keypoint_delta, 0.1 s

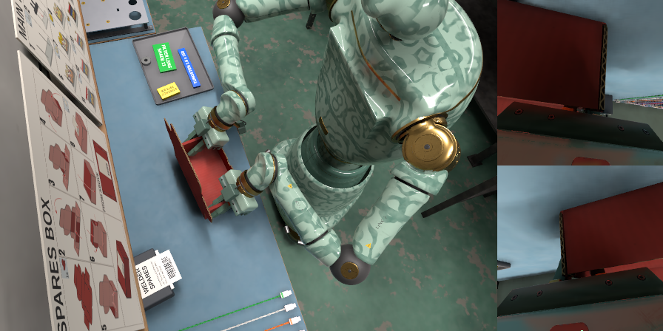R -60 967 457, -59 76 -27, 42 0 -91, 26. L 12 958 268, -63 70 -33, 42 -5 -91, 10. Base. Camera 993, 10 92 39, 99 -11 0

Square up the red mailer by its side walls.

R501502495491493509490498509 L501500500496500506501500498 B500500500
